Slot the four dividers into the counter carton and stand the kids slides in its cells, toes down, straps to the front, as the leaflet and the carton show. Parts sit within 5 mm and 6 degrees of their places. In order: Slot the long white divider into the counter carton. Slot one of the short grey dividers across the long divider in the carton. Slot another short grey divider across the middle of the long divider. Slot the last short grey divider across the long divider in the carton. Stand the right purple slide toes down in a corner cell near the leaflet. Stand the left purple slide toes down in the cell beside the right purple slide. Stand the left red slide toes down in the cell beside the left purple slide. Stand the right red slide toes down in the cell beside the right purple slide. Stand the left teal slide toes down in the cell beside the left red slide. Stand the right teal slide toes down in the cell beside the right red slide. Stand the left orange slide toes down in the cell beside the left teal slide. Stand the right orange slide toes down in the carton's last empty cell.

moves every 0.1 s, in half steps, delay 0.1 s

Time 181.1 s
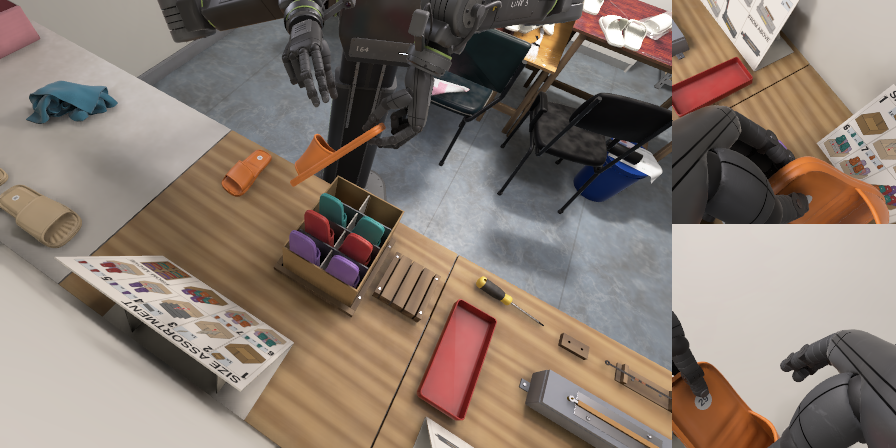C559 R501595364539572443479446418081t513493604i520587605m505587606r491534556l482533550e427609439 L524600348427568493447450569008t513471604i520451605m505451605r492466548l482465543e604570412

R441600584510462533500r501500500 L531540524483542475500
R443606583510460535500 L531538526483544475500
R443608583510460535500 L530536528483544475500
R443610583510460535500 L528534527483546475500
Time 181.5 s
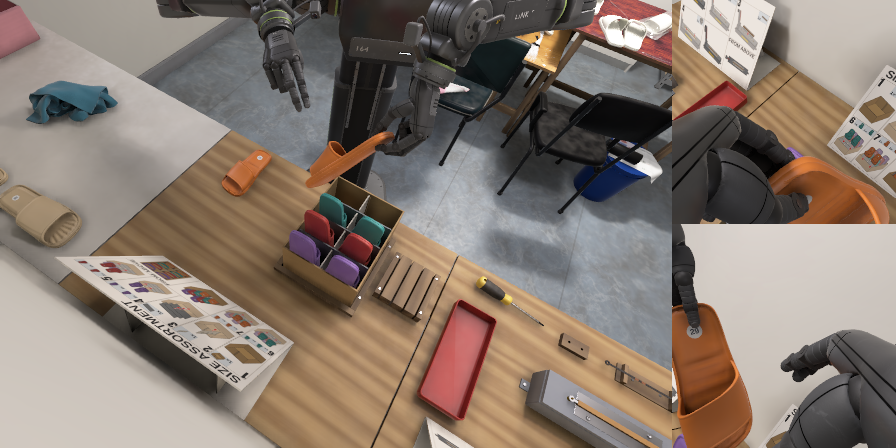C559 R491611377535582454506449414081t513492604i520587605m505587606r492534556l482533550e418610462 L529607351436577503459463583008t513471604i520450605m505451605r492466548l482465543e611571412

R445612583510460535500 L526536527483546475500
R445614583510460533500 L526536527483546475500
R445614581510460533500 L526536527481544475500
R445616581510462533500 L526534527481544475500
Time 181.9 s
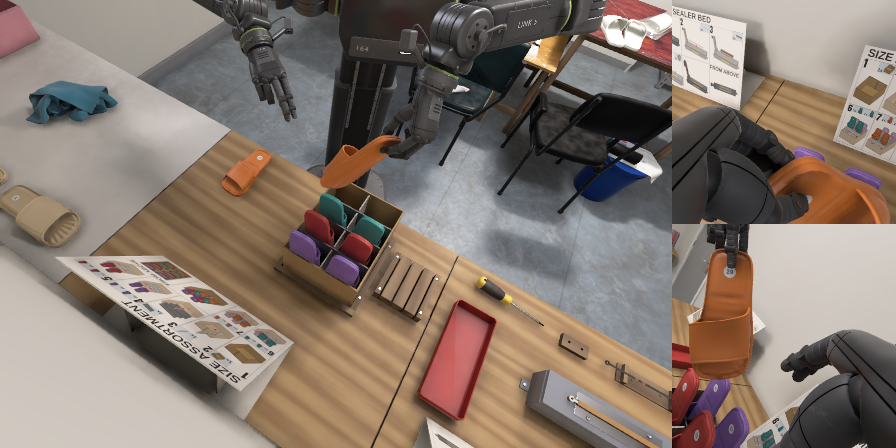C559 R482629390528589465533457416081t513492604i520587605m505587606r492534556l482533550e416605483 L533613355448585510477475594008t513471604i520450605m505451605r492466548l482465543e616573413

R446618580509464533500 L526534527481544475500e526506504
R448618580509464533500e515476567 L524534526483544475500e523504506
R450620579509464531500 L524536526483544475500
R450620579509466531500 L526536527483544475500t500487496r500499499l500499499
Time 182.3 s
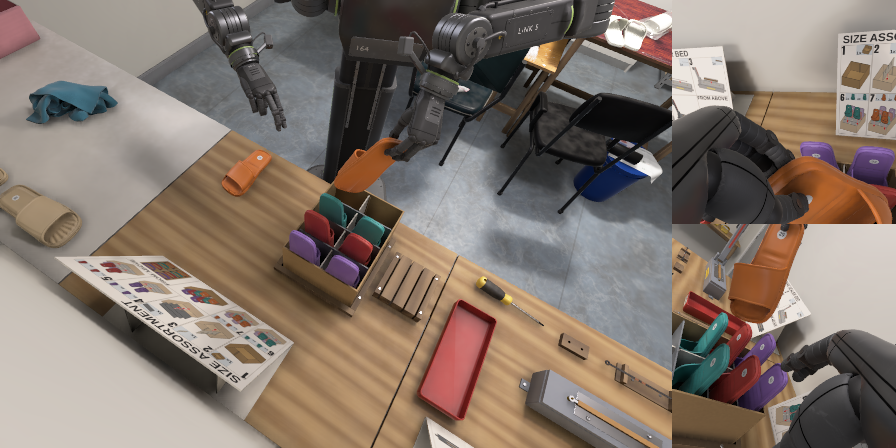C559 R474648402518595473555468423081t513492604i520587605m505587606r492534556l482533550e419601496 L537618359463592511497487599008t513471604i520450605m505451605r492466548l482465543e620574413

R451622577509466531500 L526536527483546475500
R453622577509466531500 L526536529484544473500
R453622577509466531500 L526538529482544473500
R455622578509466531500 L526538529481544475500
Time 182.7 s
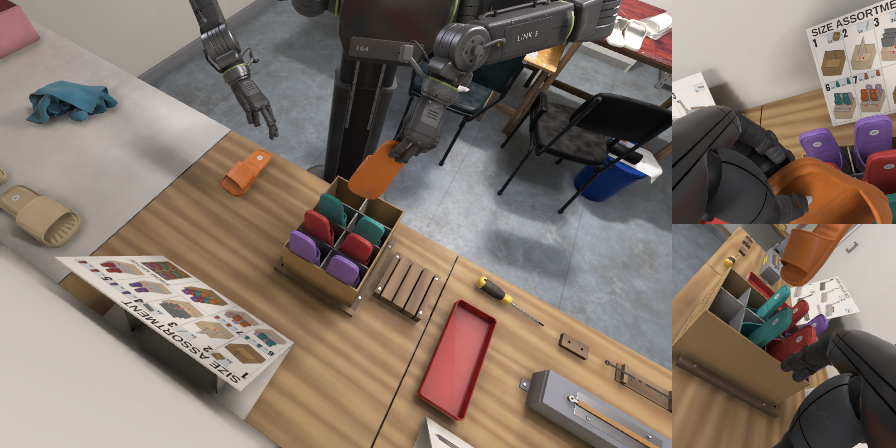C559 R466667414507598480572481433081t513492604i520587605m505587606r492534556l482533550e420600500 L541624363479597510520495598008t512471604i520451605m505451605r492465547l482465542e624576414

R455624578509468531500 L527540531481546475500
R457626574508470529500 L529542532483546475500e525508506
R462626565507472524500 L527546531483544475500
R472614547506480518500 L520556521488532481500
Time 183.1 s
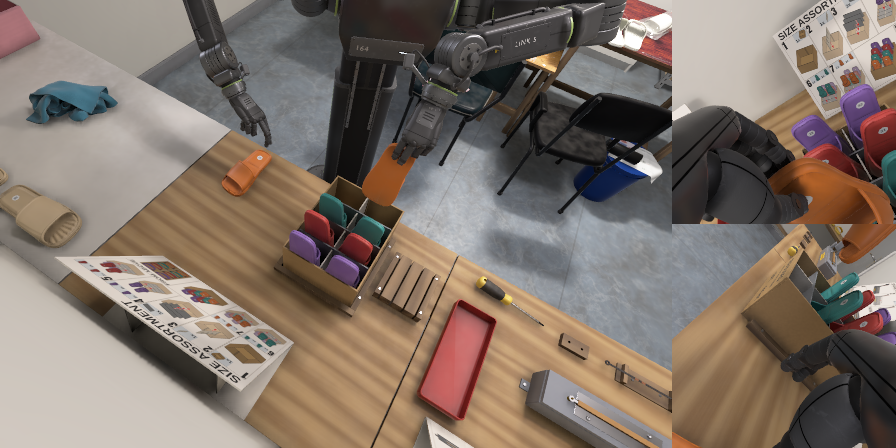C559 R458687424495599484583495445081t513492604i520587605m505587606r492534556l482533550e419601499 L546631367494600503542500591008t512471604i520451605m505451605r492465547l482465542e629577415

R485596529 L511562513493522488500
R492564515 L505550505
R498534508
hold
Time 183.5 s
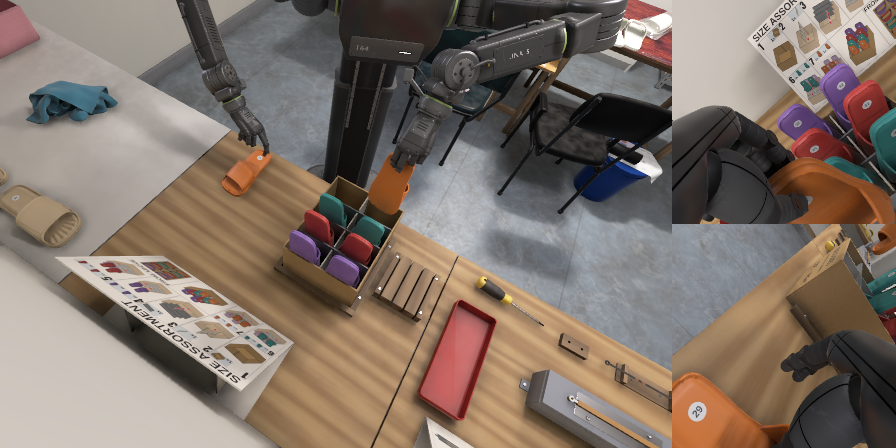C559 R456699428492599485586500449081t513492604i520587605m505587606r492534556l482533550e418605493 L547639368499600500551500586008t512471604i520451605m505451605r492465547l482465542e629580414

R501502504500500502500
hold
L501500502
R502498500
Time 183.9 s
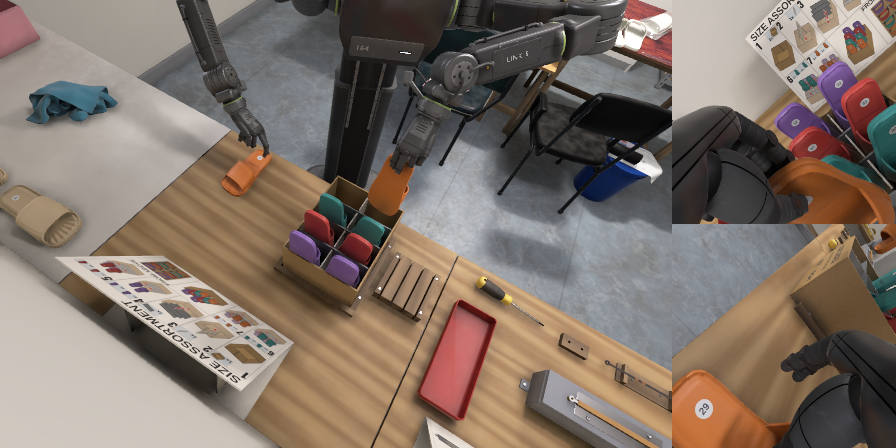C559 R456700428491598485586500449081t513492604i520587605m505587606r492534556l482533550e418605493 L547640368499600500551500586008t512471604i520451605m505451605r492465547l482465542e629581414

hold
hold
R503526503 L500526498501498496500
R503556505500498500500 L498554493504496493500
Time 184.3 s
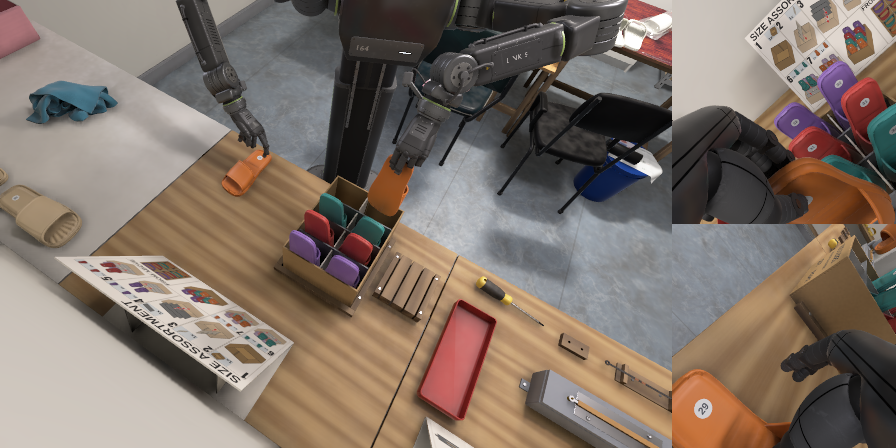C559 R456700428491598485586500449081t513492604i520587605m505587606r492534556l482533550e418605493 L547640368500600500551500586008t512471604i520451605m505451605r492465547l482465542e629581413

R501576504 L494584490504496491500e467530474
R501580502 L494600490503498495500e470540472
R501576502 L496608493e477548474
R501566502t500504500i500498500m500498499 L499606494501500502500e483558475
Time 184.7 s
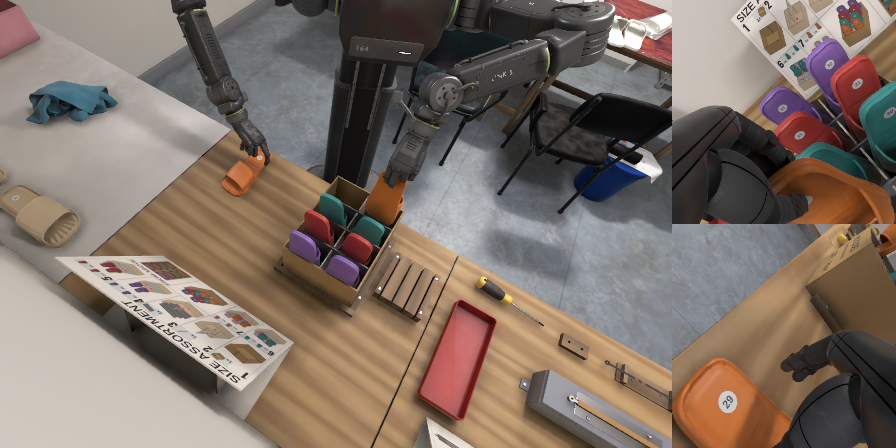C559 R456712428492599485587500450081t513492604i520587605m505587606r492534556l482533550e416611485 L546655366504600503549496587008t512471604i520451605m505451605r492465547l482465542e625586409

R501544504t500506500i500496500m500496499 L503598495503500505500e493560480
R499524504t499506500i500496500m500495500 L506590493504500509500e496562483
Rt499505500i500496500m500494500 L508580494506500510500
Rt500506500i500495500m500494500 L510568494506500510500
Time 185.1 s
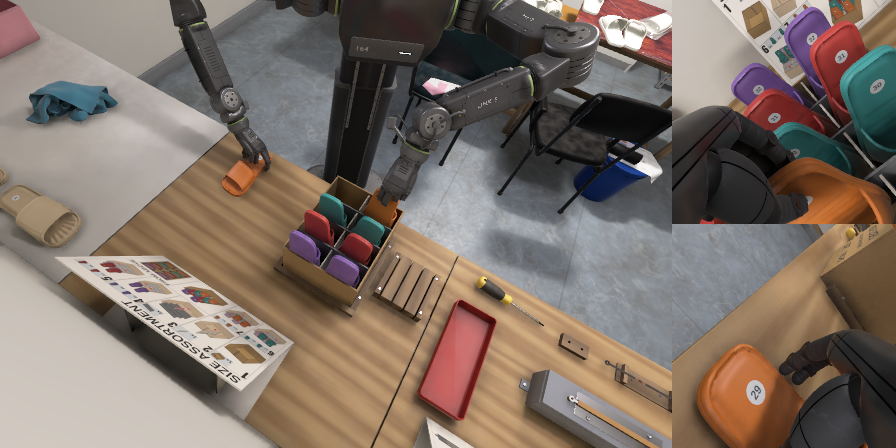C559 R456718428491599485587500450069t513499604i520581605m505581605r492534556l482533550e416615482 L546669365500600505549496587008t512471604i520451605m505451605r492465547l482465542e624595406

Rt500506500m500495500 L507546498504500507500t502486495i499506498r500499500
Rt500502500i500501500m500499500
Rt500508501i500498501m500497501r500500499l500500499
Rt500514501i500494501m500494500r500500497l500500498
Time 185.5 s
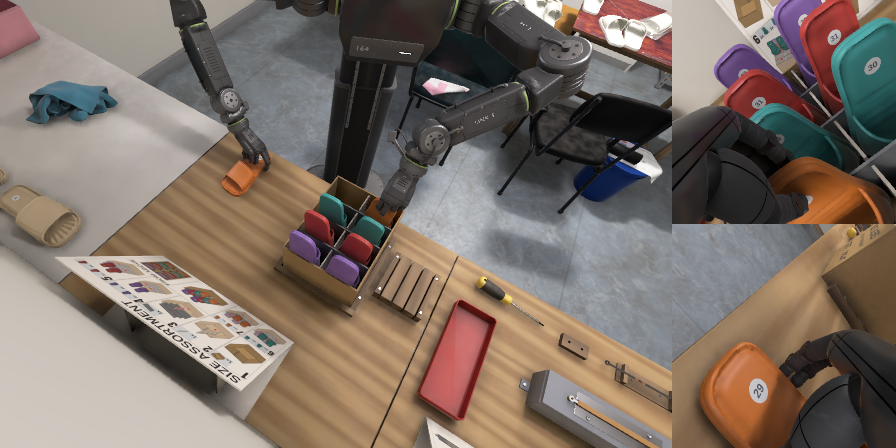C559 R456718428491599485587500450067t513501604i520580606m505581605r492534555l482533550e416615482 L546675364497600507550495587008t513471604i520451605m505451605r492464547l482465542e625600406

Rt500517500i500492501m500491500l501500498
Rm500490500r500500497l501500498
Rl501500498
Rr500500498l500500498
Rr500500498l500500498 L503500503500500502500
L503502503501502506500
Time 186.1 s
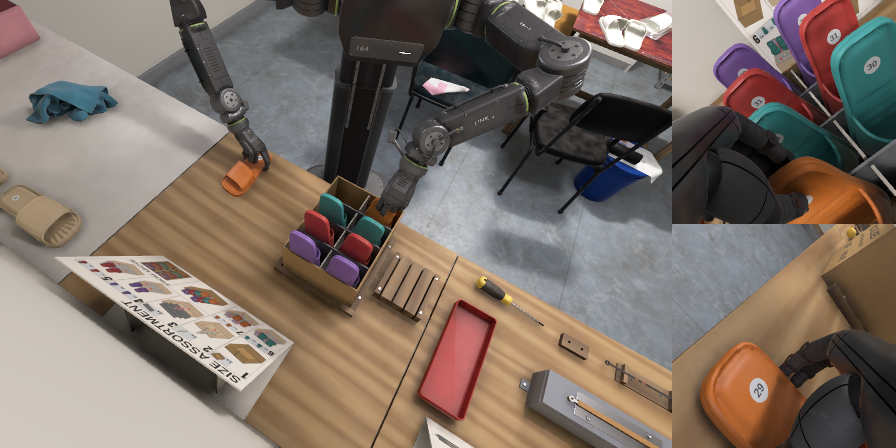C559 R456718428491599485587500450065t513502605i520579606m505580605r492534551l483533546e416615482 L546675364497600507550495587008t513471604i520451605m505451605r492464547l482465542e625600406

Rr499500498l500500498 L504504501504502509500
L502506500504502509500
L502506500504502507500
Rr500501499l500501499 L502506500
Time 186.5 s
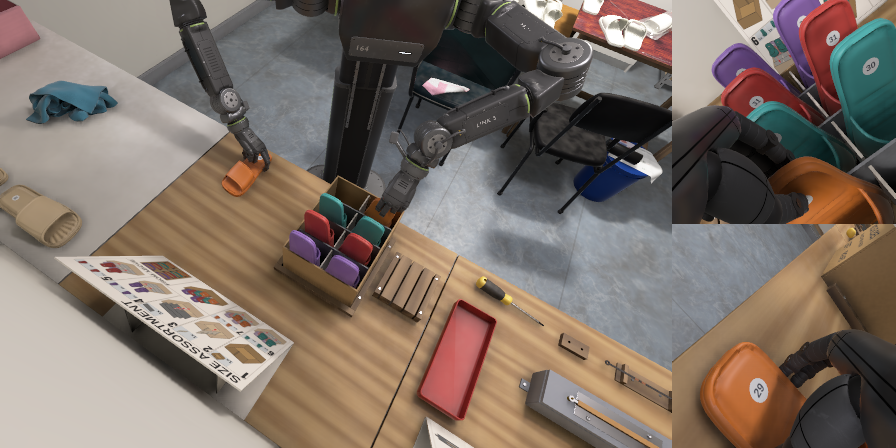C559 R456718428491599485587500450065t513502605i520579606m505580605r492534549l482533544e416615482 L546676364493599509551496586008t513471604i520451605m505451605r492464547l482465542e626601406

L501506502
hold
L501504502
Rr500501499l500501499
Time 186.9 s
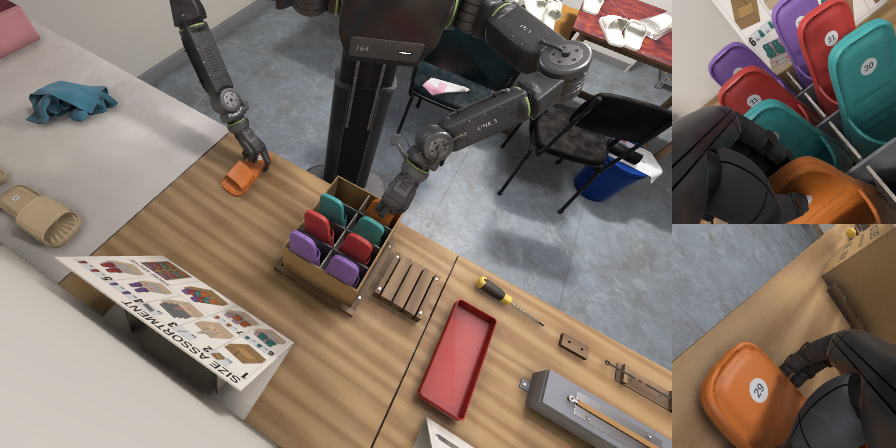C559 R456718428491599485587500450065t513502605i520579606m505580605r492535548l482534543e416615482 L546677364492599509551496586008t513471604i520451605m505451605r492464547l482465542e626602406

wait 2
R504468501498500500500
R504432501 L503502503t500490496i499505498m499505498
R505394497500502498500 Lt500497499i500502499m500502499
R508372492500504498500 Lt500501500i500499500m500499500
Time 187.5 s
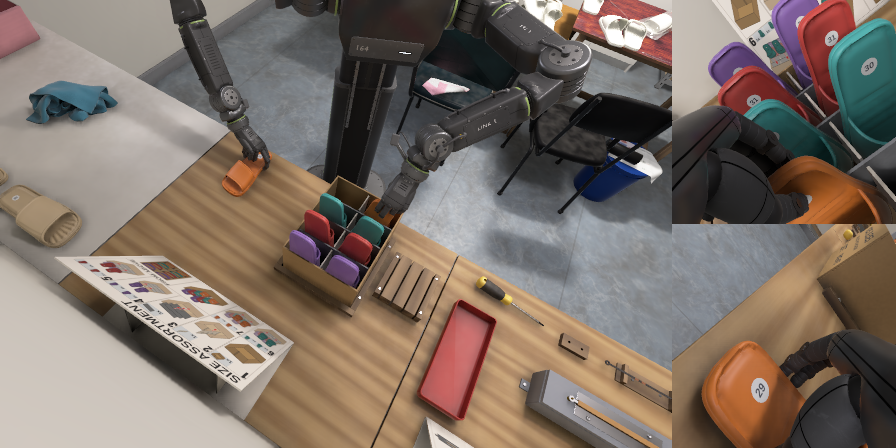C559 R456713428492598484587499450065t513502605i520579606m505580605r492535547l482535543e417611486 L546677364492599509551496586008t513471604i520451605m505451605r492464547l482465542e626602406

R521364472500512492500 Lt500501500i500498500m500498500
R534368455497522485500e511460540 Lt500501500i500498500m500498500
R547382435497530477500e504478517 Lt500502500i500497500m500498500
R555394425496536472500e500494498 Lt500505500i500494500m500494500r500501501l500501501
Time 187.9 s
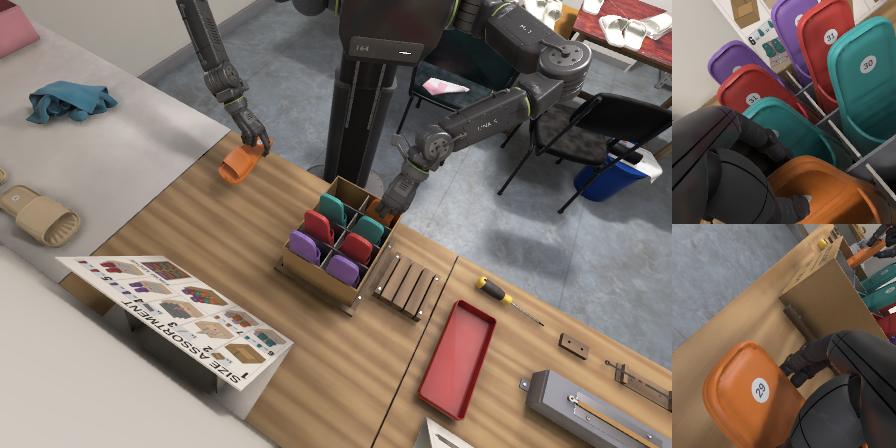C559 R459693424495599485583495444065t513502605i520579606m505580605r492535547l482535543e418603494 L547678365492599510551496586012t513473604i520448605m505449605r492464547l482465542e626602406

R560402420495540468500 Lt500508500i500492500m500491500r500502503l501502502
R563406418495540468500 Lt500507500r500501505l500501503
R562408420496542466500 Lr500501504l501502504
R562410420496542466500 L502492500l500501504
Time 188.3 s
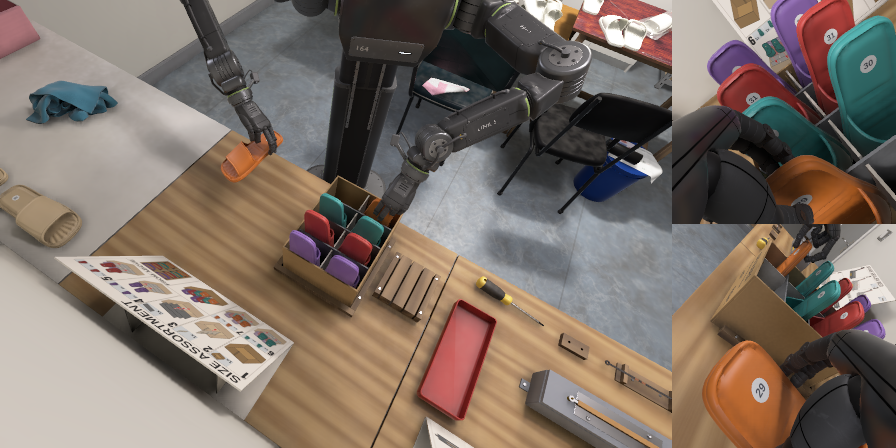C559 R468678411507598483568483429065t512502605i520579606m505580605r492535547l482535543e417603491 L546678364492599510551496586028t513481604i520441605m505440605r492466551l482466545e626602406

R562412422496542466500 L504466499r500500502
R560412422493542468500 L507434496500498502500r500500502l500500502e508456510
R558412421493542468500 L506402491503494503500
R558412423493544468500 L502386490507486506500r500500502l500500502
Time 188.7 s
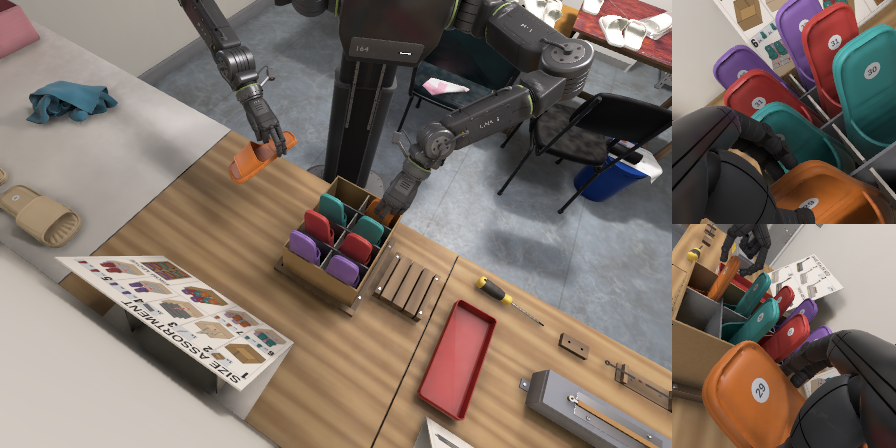C559 R478665399520596479547472416065t513502605i520579606m505580605r492535547l482535543e416608484 L547672364492599509551496586030t513482604i520440605m505439605r492466554l482467549e627597407

R560412424496544466500 L496392491512474509500
R560412424496544466500 L490406491515464514500
R560412422495542468500 L486418490519458515500
R560412420493542468500 L486424490521456517500e485468503
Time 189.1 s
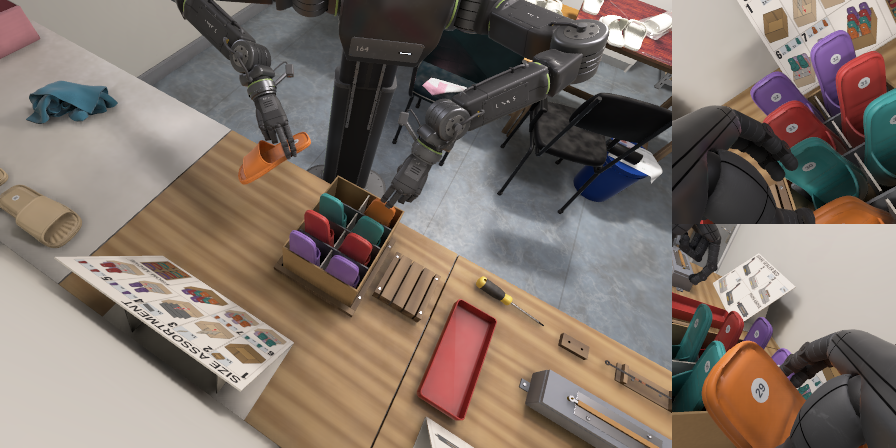C559 R487651386530591471521464409065t512502605i520579606m505580605r492535547l482535543e416612471 L546656362485598514539493592030t513482604i520440605m505439605r492466555l482467550e627591409

R560410420493542468500 L485426492521456517500
R562410420495542468500 L483428492521456517500
R564410421495542468500 L483430494521456517500
R564412423495542468500e549498372 L483432494521456517500
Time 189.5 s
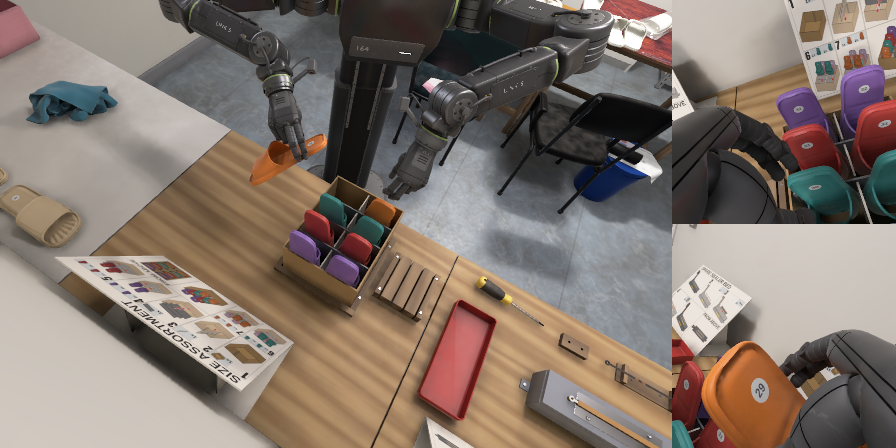C559 R496638373538584462495461408065t512502605i520579606m505580605r492535547l482535543e420614453 L543645360472594519517485597030t513482604i520440605m505439605r492466555l482467550e625586410

R558422432496536472500 L483434494521454517500
R546436445497530479500 L483436496521454515500
R531458466 L480438497521454515500e473472502
R518476484498510493500 L480442499521456515500e472472504
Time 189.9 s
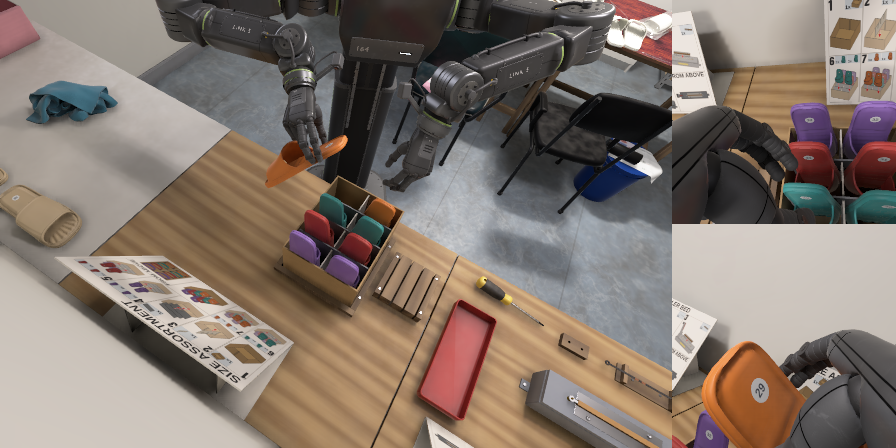C559 R505626362541578453472462412065t512502605i520579606m505580605r492535547l482535543e428612438 L539635359459589521495474596030t513482604i520440605m505439605r492466555l482467550e622582410

L475444500521456517500
L475448502521456517500
R501498502 L475452502521454517500
L474456504521454517500
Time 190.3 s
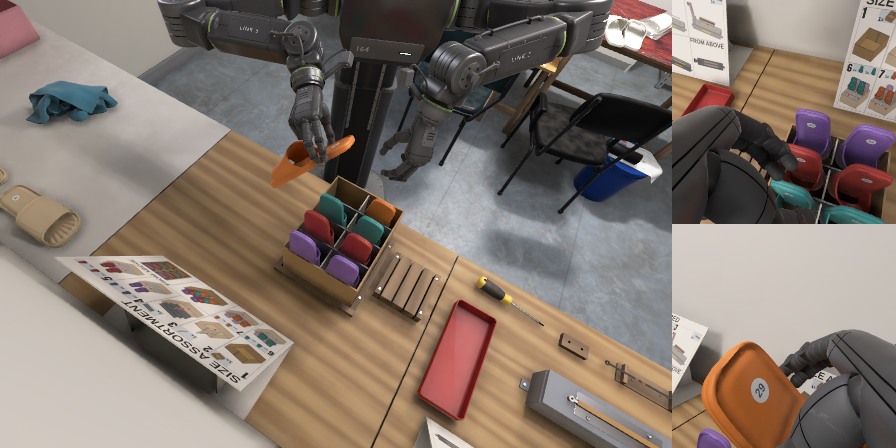C559 R506624361542577451469462413065t512502605i520579606m505580605r492535547l482535543e429613437 L535626359446582520475462589030t513482604i520440605m505439605r492466555l482467550e618578411

L474460504521454517500
L471462508521454517500
Rt501516500i499493500m500491499r500501499 L471464508521454517500
L471468509521456515500
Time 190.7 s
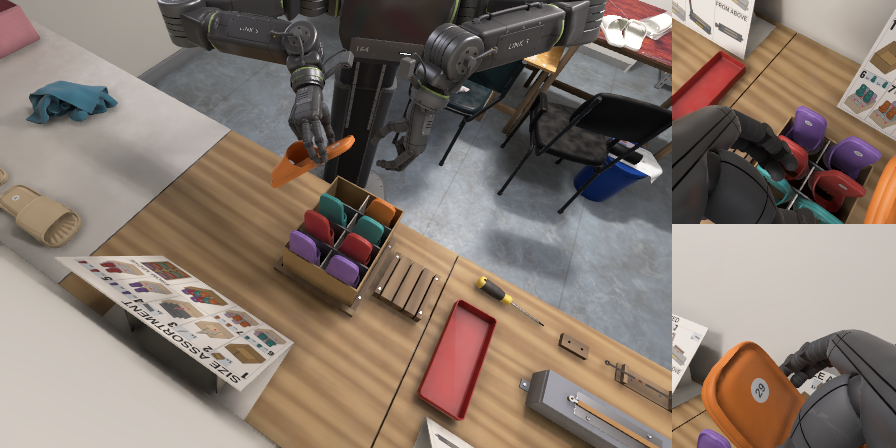C559 R506624361542577451469462413065t512502605i520579606m505580605r492535547l482535543e429613437 L530620359435575514459450576030t513482604i520440605m505439605r492466555l482467550e614575411

L471468509521456515500e467482502
R501498502 L471470509521456515500e466480504
L475472508517462514500
L480478507514468512500
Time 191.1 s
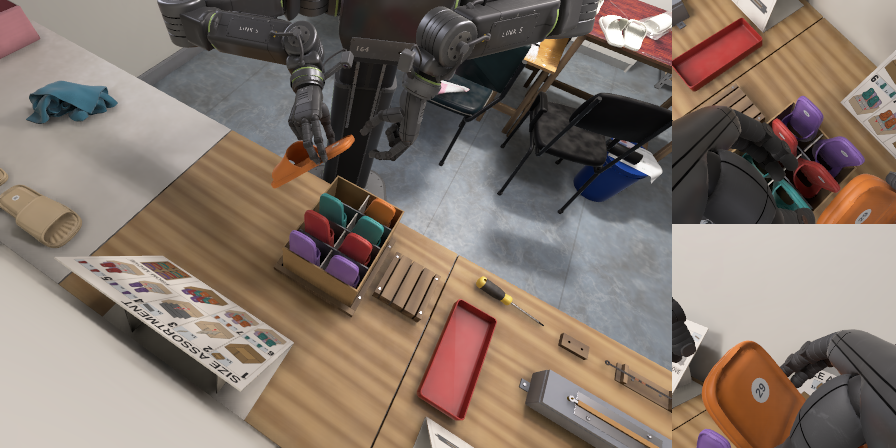C559 R506624361542577451469462413065t513502605i520579605m505580605r492536547l482535543e428612437 L525615360427568505447438558030t513482604i520440605m505439605r492466555l482467550e609572412

L488486505508480508500
hold
L499496504
hold
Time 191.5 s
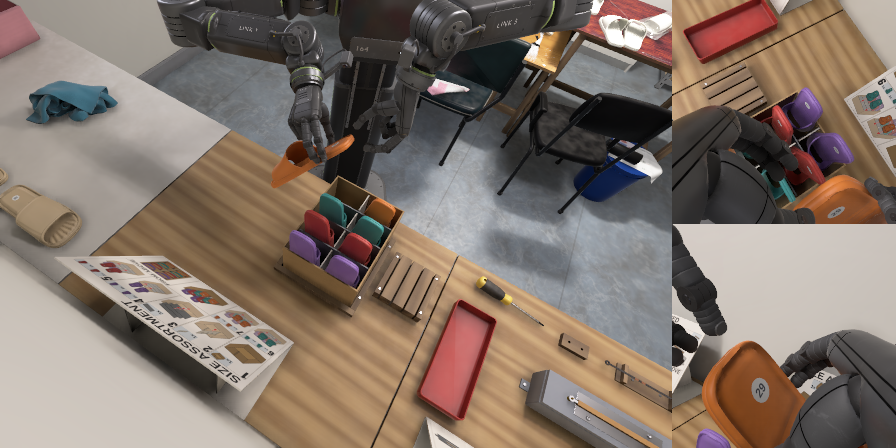C559 R506624361542577451469462413065t513502605i520579605m505580605r492536547l482535543e428612437 L523613360424564500444433549030t513482604i520440605m505439605r492466555l482467550e607571412

hold
hold
L483510502498500493500
L465520502495498488500t500498500i500501500m500502500
L452534503495498488500t500495500i500504500m500504500
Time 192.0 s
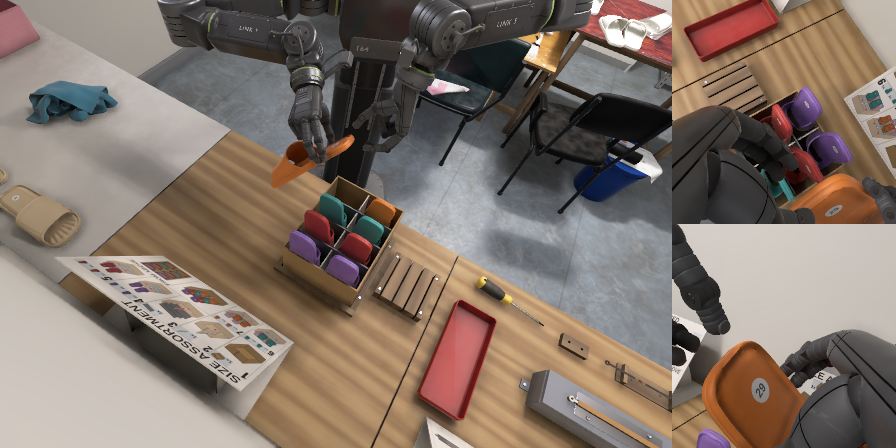C559 R506624361542577451469462413065t513502605i520579605m505580605r492536547l482535543e428612437 L521613360424565500443434549030t513482604i520440605m505439605r492466555l482467550e605571412

L450538502
L465530502t500496500i500504500m500504500
Lt500496500i500504500m500504500
L495506503m500504500
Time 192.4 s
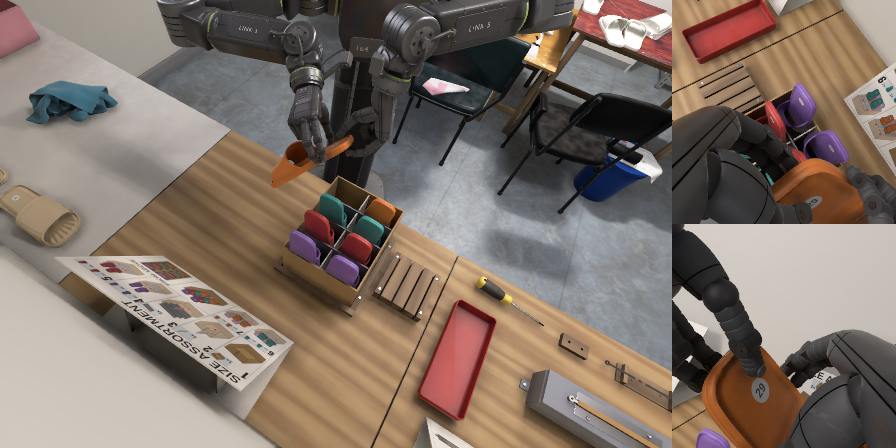C559 R506624361542577451469462413065t513502605i520579605m505580605r492536547l482535543e429612437 L514618360427569498440438550020t513477604i520445605m505444605r492466555l482467550e598573410

Lt500497500i500504500m500504500
Lt500496500i500504500m500504500
Lt500496500i500504500m500504500
Lt500496500i500504500m500504500
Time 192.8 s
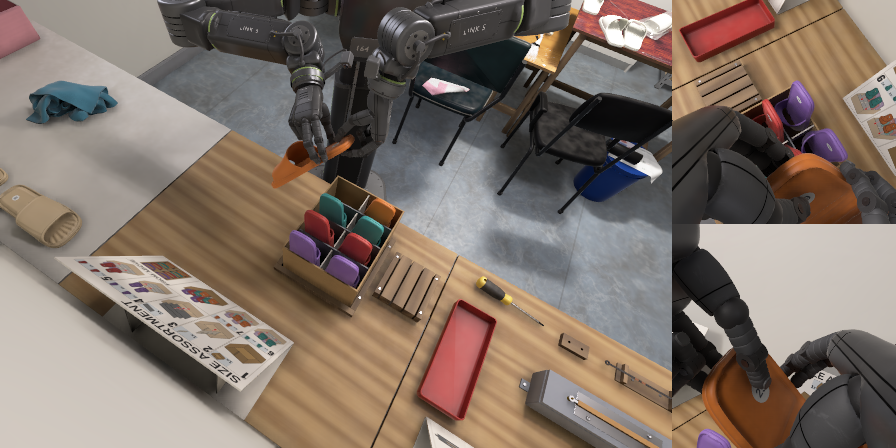C559 R506624361542577451469462413065t513502605i520579605m505580605r492536547l482535543e428612437 L514619360427569497440438550011t513473604i520449605m505449605r492466555l482467550e597573410

Rt500512500i500495501m500494500 Lt500498499i499500500m500501500
Rt500504500i500498500m500498500 Lt501492498i499502499m500502499r500500499l501500499
Rt500499500i500501500m500501500 Lt501487495i499505498m500505497r500500497l501500498
Rt500499500i500501500m500501500 Lt501486495i499507498m499506497
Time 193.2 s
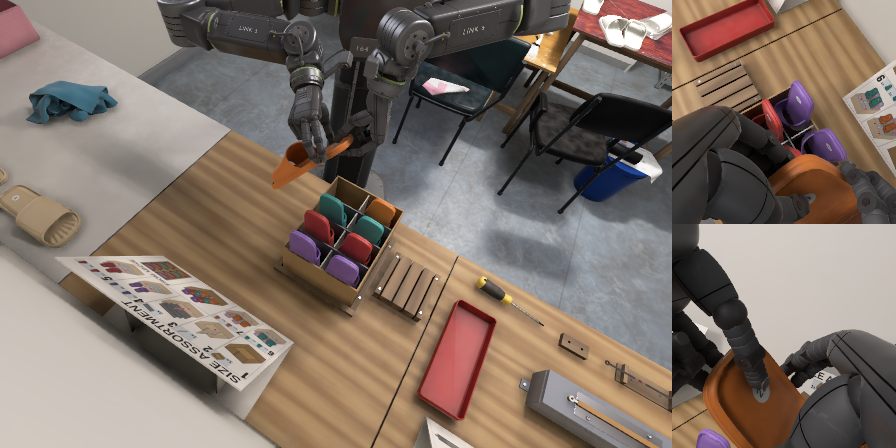C559 R506624361542577451469462413066t513501604i520579605m505580605r492536547l482535543e429612437 L514619360427569498440438550009t513471604i520450605m505450605r492466555l482467550e597573410

Rt500498500i500502500m500502500 Lt501486495i499508498m499507497l501500498
Rt500498500i500502500m500502500 Lr500500498l501500498
Rt500494500i500505500m500505500r500499501l500500501 Lr500500498
Rt500491499i500505500m500507500 Lr500500498l500500498
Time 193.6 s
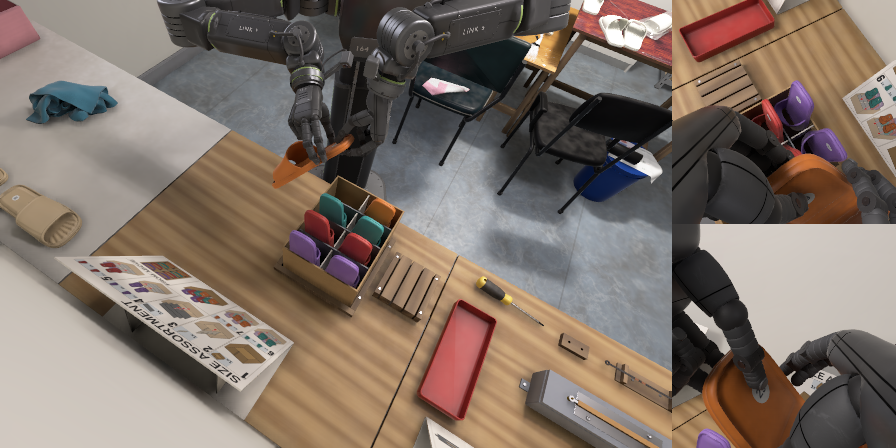C559 R506624361542577451469462413072t513498604i520582605m505583605r492536547l482535543e429612437 L514619360427569497440438550008t513471604i520450605m505450605r492466552l483467547e597573410

Rt500493499i500505499r500500504l500499503
Rr500499503l501497504 Lr500500498l500500498
Rr500499506l501499505
hold
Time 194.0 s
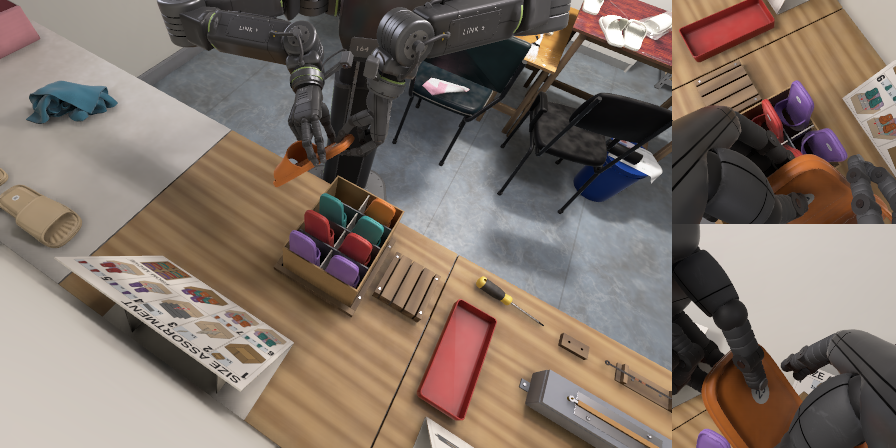C559 R506624361542577451469462413081t513490603i520586605m505589605r492535550l482533546e429612437 L514619360427569498440438550008t513471604i520451606m505450605r492466550l483467545e597573410

Rr500499504l500500502 Lr499499498l500499499
Rr500500502l500500501
Rl500500501
hold
R501494504 Lr500499499l500499499
R489474518
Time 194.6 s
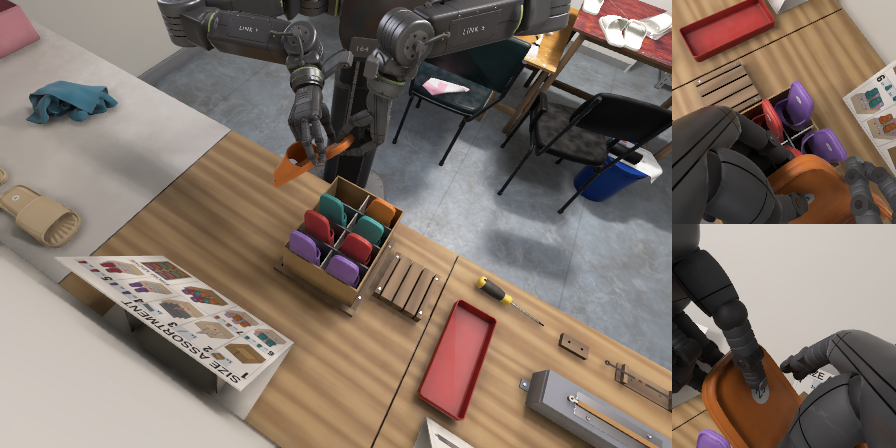C559 R506624361542577451469462413081t513490603i520585606m505589605r492534555l482533550e428612437 L514619360427569497440438550008t513471604i520451606m505450605r491466548l482466544e597573410

R476448533 L505500503
R464416547 L515512497497506497500
R461392552 L524522495493514494500
R469374542 L527524500490524489500
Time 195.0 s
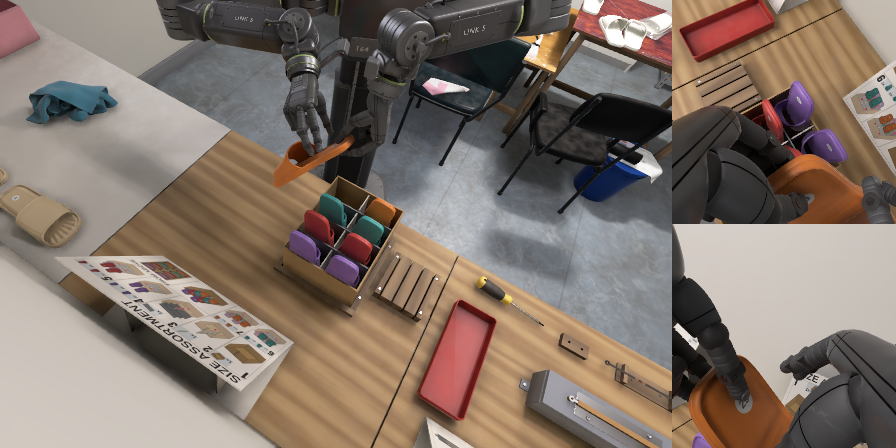C559 R502616365542577451469462413081t513490603i520585606m505589605r492534555l482533550e425608442 L514620359428569498440439551008t513471604i520451606m505450605r492465547l482465543e599574410

R483366527 L522520510487532487500
R495378513e511450488 L518514519483538484500e516496504
R502398507e513452487 L513512524481542483500e513492505
R503432505500500500500e511464490 L510508527482544481500
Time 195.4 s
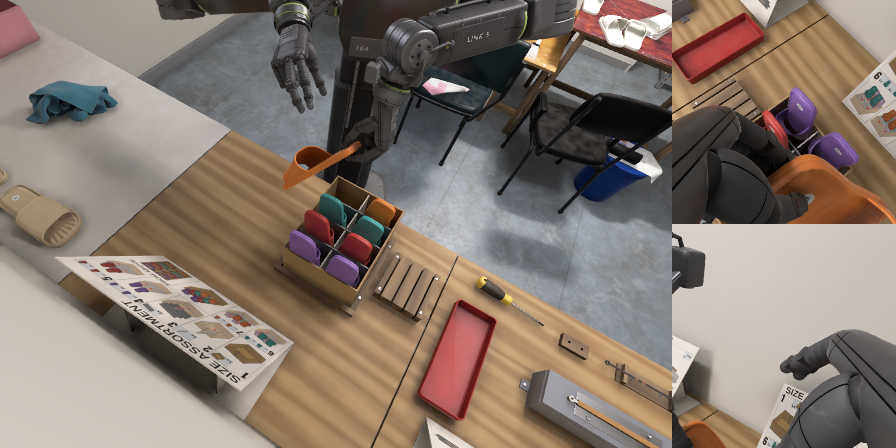C559 R499597369542577451469462413081t513490603i520585606m505589605r492534555l482533550e426601442 L518624360433574505446447565008t513471604i520451606m505450605r492465547l482465543e602574410

L510508527482544481500
L510508527482544481500
L508510525482544481500
L508510525482544481500
